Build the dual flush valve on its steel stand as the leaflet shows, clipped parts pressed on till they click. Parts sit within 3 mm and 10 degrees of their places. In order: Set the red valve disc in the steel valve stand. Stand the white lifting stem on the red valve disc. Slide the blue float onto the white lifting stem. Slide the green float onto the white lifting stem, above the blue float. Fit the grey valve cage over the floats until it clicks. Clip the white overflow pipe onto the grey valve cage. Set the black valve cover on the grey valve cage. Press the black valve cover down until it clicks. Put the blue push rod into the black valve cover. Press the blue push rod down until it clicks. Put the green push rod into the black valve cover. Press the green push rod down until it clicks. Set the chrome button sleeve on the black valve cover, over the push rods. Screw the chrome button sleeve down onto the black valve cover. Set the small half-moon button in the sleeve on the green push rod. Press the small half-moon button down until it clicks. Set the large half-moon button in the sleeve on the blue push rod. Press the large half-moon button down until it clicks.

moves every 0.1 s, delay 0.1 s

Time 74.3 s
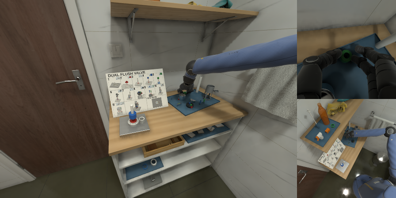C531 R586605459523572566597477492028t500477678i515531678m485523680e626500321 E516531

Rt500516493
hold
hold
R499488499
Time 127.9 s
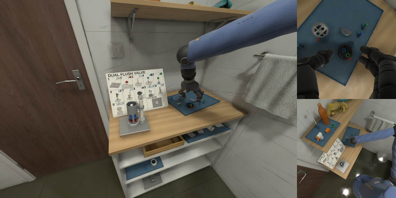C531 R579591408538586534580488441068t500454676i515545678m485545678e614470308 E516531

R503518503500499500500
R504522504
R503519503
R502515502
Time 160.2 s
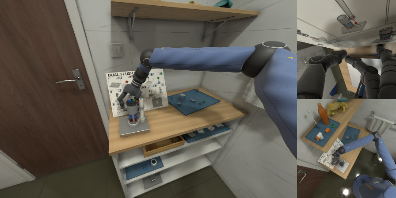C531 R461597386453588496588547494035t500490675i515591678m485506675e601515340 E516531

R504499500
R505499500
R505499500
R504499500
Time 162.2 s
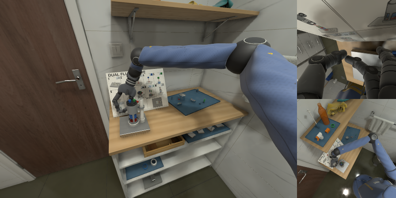C531 R454597379459588478590543504035t500490675i515591678m485506675e587513344 E516531

hold
hold
R500499500
R502499500
R503500500
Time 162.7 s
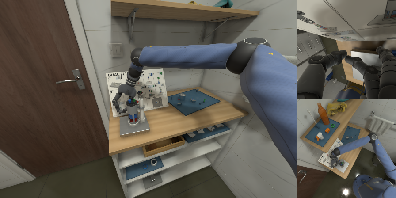C531 R455597380459588477590543504035t500490675i515591678m485506675e587513343 E516531

R503500500
R503500500
R504500500
R504499500
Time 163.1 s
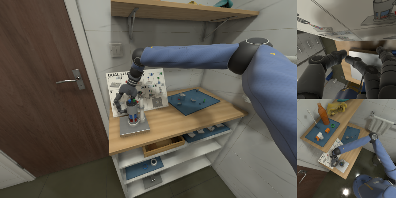C531 R457598380459588478590543504035t500490675i515591678m485506675e589513343 E516531

R505499501
R505499501
R504499500
R504499500
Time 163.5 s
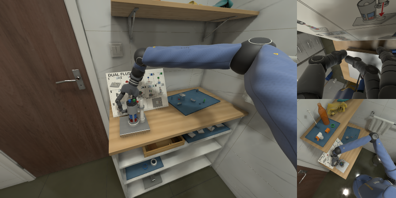C531 R459598380459588477590543504035t500490675i515590678m485506675e590513343 E516531

R505499501
R505499501
R504500501
R504500500
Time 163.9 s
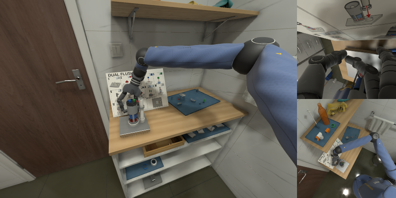C531 R461598381459588478590543504035t500490675i515590678m485506675e592512342 E516531

R504499500
R504499501
R504499501
R504499501
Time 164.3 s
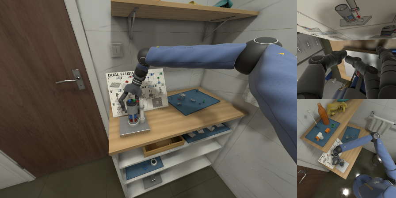C531 R464598382459588477590543504035t500490675i515590678m485506675e594512341 E516531

R505499501
R505500501
R505499500
R504499500
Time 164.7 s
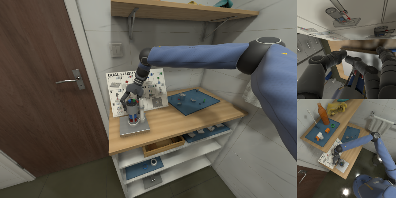C531 R466598382459588477590543504035t500490675i515590678m485506675e596512341 E516531

R504499501
R504500501
R504499501
R504499501
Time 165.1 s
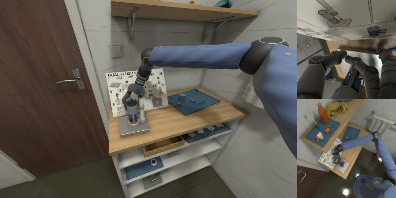C531 R468598383459588477590543504035t500490675i515590678m485506675e597512340 E516531

R504499501
R504499500
R504499500
R504499501
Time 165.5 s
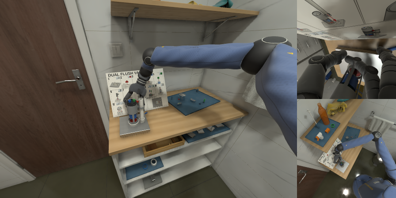C531 R471598383459588477590543504035t500490675i515590678m485506675e599512340 E516531

R503499501
R503499500
R503499500
R503499500
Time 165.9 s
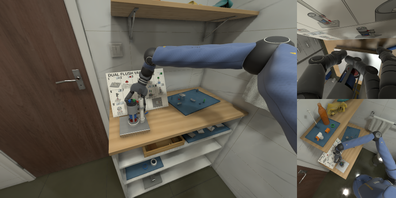C531 R472598384459588477590543504035t500490675i515590678m485506675e600512339 E516531

R503499500
R503499500
R502499500
R502499500
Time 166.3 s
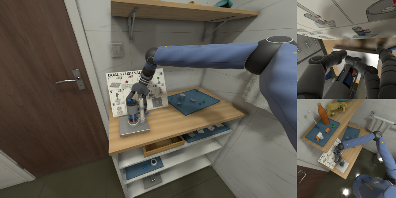C531 R474598384459588477590543504035t500490675i515590678m485506675e601512339 E516531

R503500501
R503500501
R503499500
R503499500
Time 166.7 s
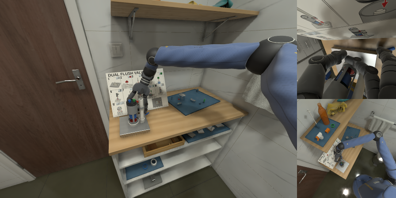C531 R476598384459588477590543504035t500490675i515590678m485506675e602512338 E516531

R503499500
R502499500
hold
hold
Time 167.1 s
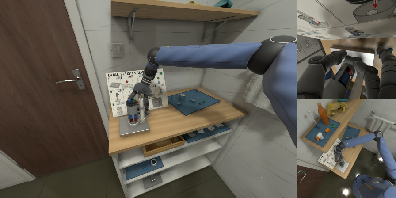C531 R477598385459588477590543504035t500490675i515590678m485506675e603511338 E516531

hold
R499499500
R498499502
R499499503
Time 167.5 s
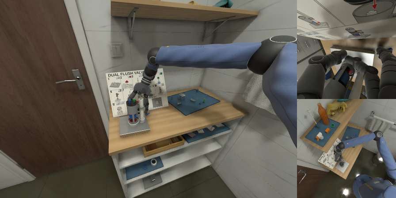C531 R477598385459588477590543504035t500490675i515590678m485506675e602511338 E516531

R501500503
R502500503
R503500502
R503500501
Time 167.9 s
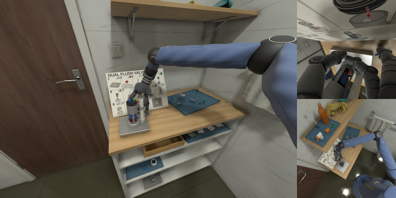C531 R478598387459588477590543504035t500490675i515590678m485506675e603511338 E516531

R503500499
R503500497
R503499496
R503499496
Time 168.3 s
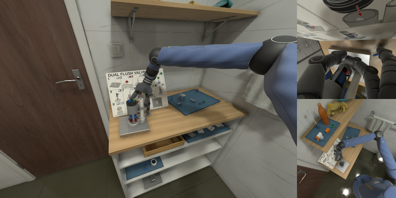C531 R480598386459588477590543504035t500490675i515590678m485506675e604512337 E516531

R503499496
R503499496
R503499495
R503499495
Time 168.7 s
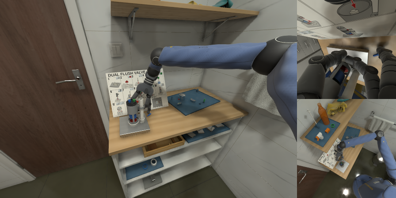C531 R482598385459588478590543504035t500490675i515590678m485506675e607512337 E516531

R503499496
R503499496
R503499496
R503499496
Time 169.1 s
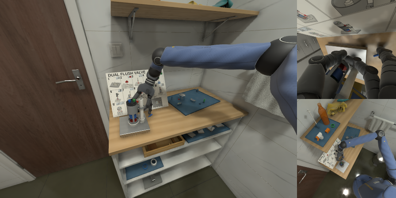C531 R483598383459588478590543504035t500490675i515590678m485506675e609512336 E516531

R502500495
R502500495
R502499496
R502499497
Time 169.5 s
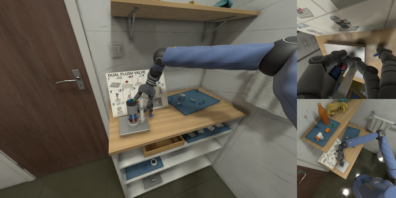C531 R485598381459588477590543504035t500490675i515590678m485506675e611512335 E516531

R502499498
R501499498
R501499497
R501499497
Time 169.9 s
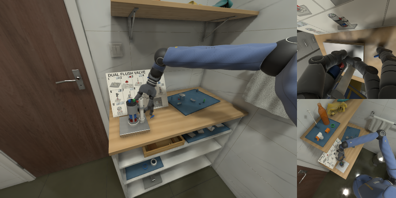C531 R486598381459588477590543504035t500490675i515590678m485506675e612512334 E516531

R501499498
R500499498
R500499497
R500499498
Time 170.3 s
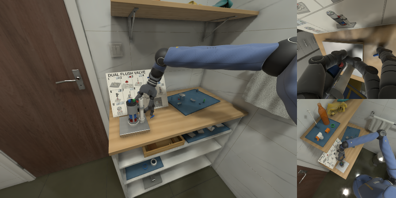C531 R487598380459588477590543504035t500490675i515590678m485506675e613512334 E516531

R500499499
hold
hold
hold
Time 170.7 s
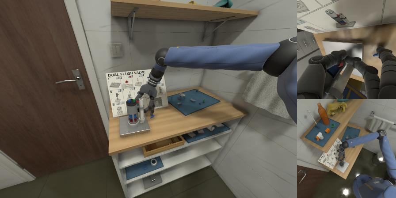C531 R487598380459588477590543504035t500490675i515590678m485506675e613512334 E516531

R497490501
R497482502
R500481501500503498500
R505485500500508495500
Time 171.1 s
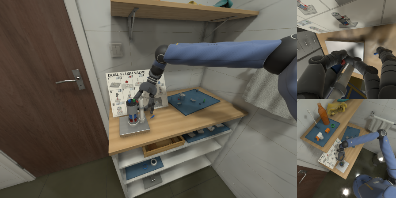C531 R487593380460589478591542502035t500490675i515590678m485506675e612509333 E516531

R510488499501512493500
R514491498501514491500
R516492499501515490500
R516492499501516490500
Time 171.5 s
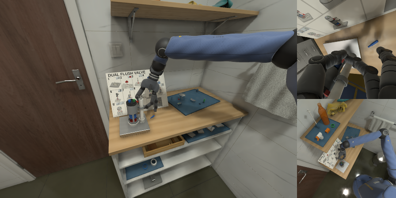C531 R493589381467593487594531484035t500490675i515590678m485506675e613503330 E516531

R514494498501516490500
R514495499501516490500e494482494
R513497499500515490500e489475492
R512499499500515490500e486471491
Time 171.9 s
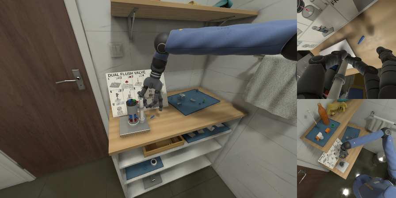C531 R500587380478597494591518461035t500490675i515590678m485506675e612495327 E516531

R510500500501516490500e484476493
R510500500501516490500e482477494
R510501500501515490500e479473492
R510500500501514490500e476471491
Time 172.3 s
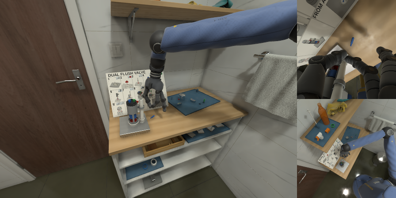C531 R505588381491600499581506441035t500490675i515590678m485506675e604483323 E516531

R508500499501511492500e479478493
R506500500501509494500e485485495
R503500500e490492498
hold
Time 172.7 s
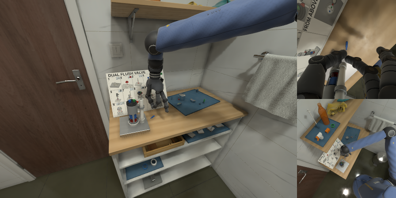C531 R509589381500600500572500431035t500490675i515590678m485506675e598476320 E516531

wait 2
Rt500496502m500504502
Rt500477508m500524508
Rt500452509m500549510
Rt500432502m500564506
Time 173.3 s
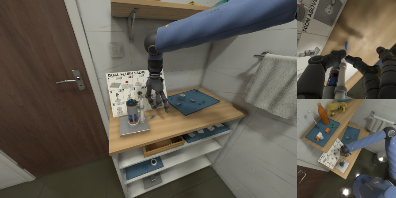C531 R509589381500600500573500431053t500478680i515590678m485518680e598476320 E516531

Rt500441495m500562496
Rm500543492
Rt500481494
hold
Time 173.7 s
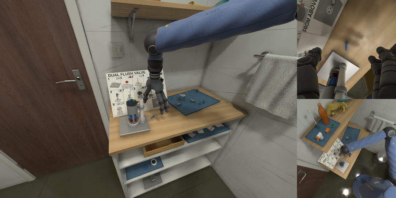C531 R509589381500600500573500431152t500413679i515590678m485585680e598476320 E516531

hold
R499504499t500508500i500492500m500492500
R499509499t500513500i500488500m500488500
R499511499m500489500
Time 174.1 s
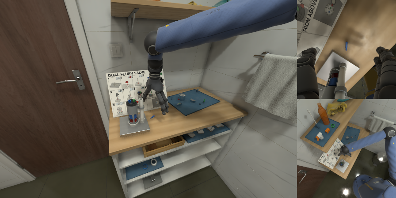C531 R509590381500600500573500431151t500412678i515586679m485586679e598477321 E516531

R499510499t500509499i500490499m500490499
R499510499t500507499i500490499m500489499
R498509499t500506500i500489500m500489500
R498505500t500506500i500488500m500488500
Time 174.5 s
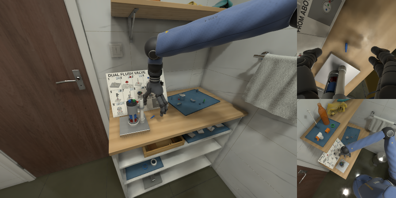C531 R509595381500600500573500431124t500425677i515572678m485571678e598480323 E516531

R499501500t500507500i500488500m500487500
Rt500508500i500488500m500488500
Rt500508500i500488500m500488500
R499499499t500508500i500488500m500488499
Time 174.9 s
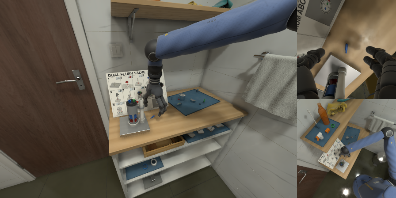C531 R509596381500600500573500431102t500433677i515558678m485557678e598480323 E516531

Rt500509499i500488496m500488495
Rt500509500i500488491m500488490
Rt500510500i500487485m500486483
Rt500510500i500488486m500488487
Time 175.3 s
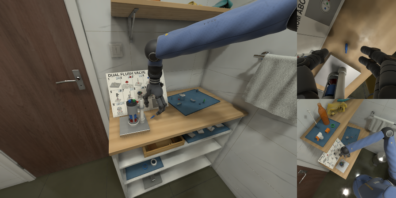C531 R509596381500600500573500431076t500443677i515542672m485541671e598480323 E516531

Rt500511494i500489490m500489492
Rt500512489i500490496m500490498e498502500
Rt500512485i500491499m500488500
R499498499t500513487i500495500m500494500e499505499
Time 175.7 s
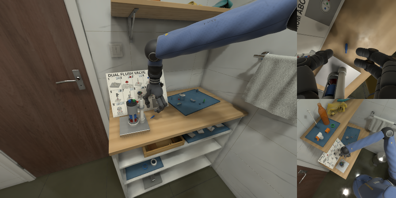C531 R509596381500600500573500431047t500458669i515528660m485527660e598479323 E516531

Rt500510492i500495500m500495500e499506497
Rt500508497i500495500e499507497
Rt500505499e498506497
Rt500505500e498507497
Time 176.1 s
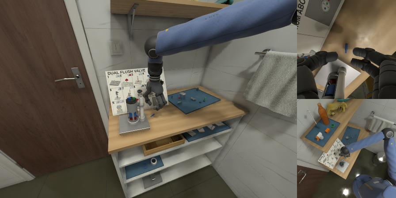C531 R509591381500600500573500431029t500470659i515522660m485521661e598477321 E516531

Rt500507500e498509497
Re498510496
Rt500501500e498510495
Rt500502498i500497498m500496498e497510495
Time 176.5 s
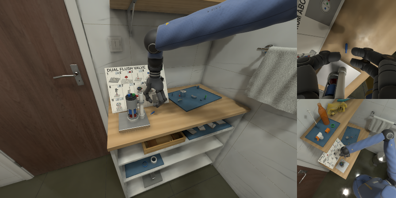C531 R509585381500600500573500431021t500477659i515520660m485520660e597474318 E516531

Rt500500499i500499500m500499500e497510494
R499498500t500504499i500497499m500497499e496511494
Rt500501501i500501501m500502501e496512494
Rt500501501e496512494
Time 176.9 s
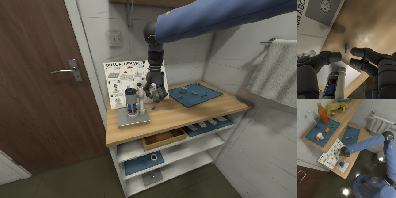C531 R509577381500600500572500431017t500478658i515518659m485518660e596470315 E516531

Rm500502500e494513493
Re497507497
Re496510496
Re495513494
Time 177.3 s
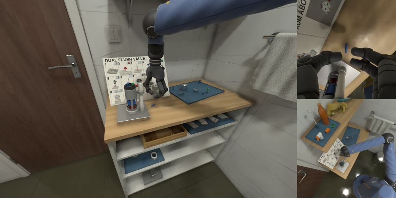C531 R509570381500600500572500431019t500478659i515519660m485520660e595467313 E516531

Re495512494
Re492515491
Re496507497
Re495509495
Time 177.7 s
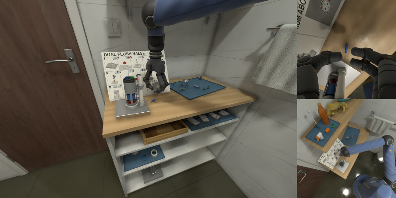C531 R509563381500600500572501431019t500478659i515520660m485520660e594463310 E516531

Re494513494
Re493511493
Re493512494
Re493513494
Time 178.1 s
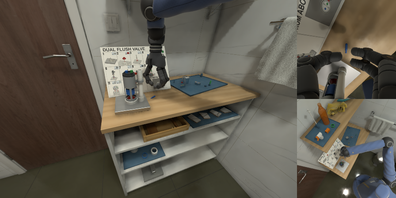C531 R509555381500600500572501431019t500478659i515520660m485520660e592459307 E516531

Re492512493
Re491512493
Re491512493
Re488515492
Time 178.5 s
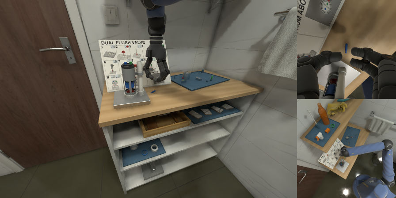C531 R509545381500600500573500431019t500478659i515520660m485520660e589455303 E516531

Re491511495
R499500499e495506500
Re492513496
Re488515492
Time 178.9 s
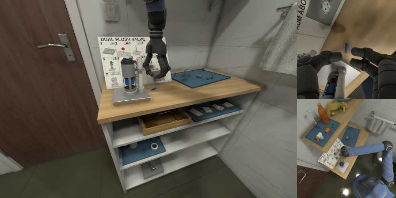C531 R509541381500600500572500431019t500478659i515520660m485520660e587453301 E516531

Re493507496
Re489511494
Re493509497
Re489511494
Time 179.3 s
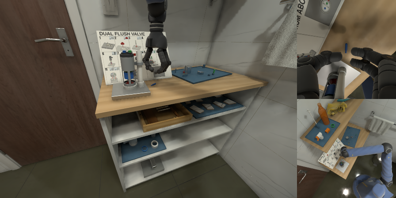C531 R509536381500600500572500431019t500478659i515520660m485520660e585450299 E516531

Re489512495
Re490509496
Re491510497
R499501500e494507499
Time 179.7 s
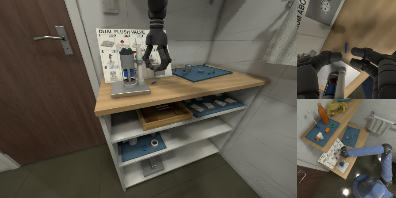C531 R509534381500600500572500431019t500478659i515520660m485520660e585449299 E516531

Re490512495
hold
hold
Re497502500
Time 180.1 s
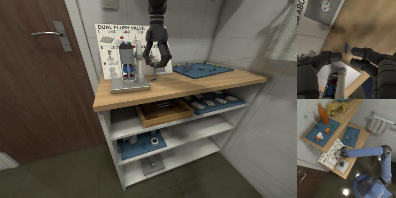C531 R509529382500600500572500431019t500478659i515520660m485520660e582447296 E516531

hold
hold
hold
hold
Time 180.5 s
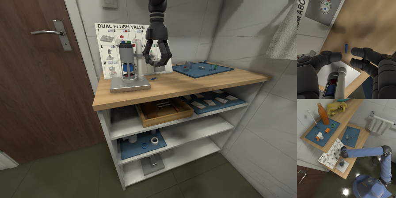C531 R509528381500600500572500431019t500478659i515520660m485520660e582446296 E516531

hold
R498508499e499500501
R498518499500500499500e499499500
R499522500e500499500
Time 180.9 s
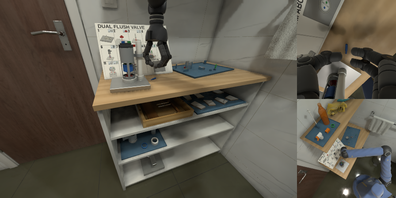C531 R509532381500600500572500431019t500478659i515520660m485520660e581446296 E516531

R499521500500499500500e501500500
R499518499e504503502
R499514499e506505506
R499512500e507506507
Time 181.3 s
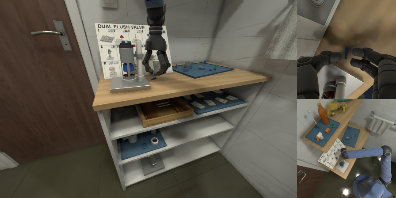C531 R509541382501600500573499432019t500478659i515520660m485520660e582446296 E516531

R499511499
R499509499
R499507499
hold
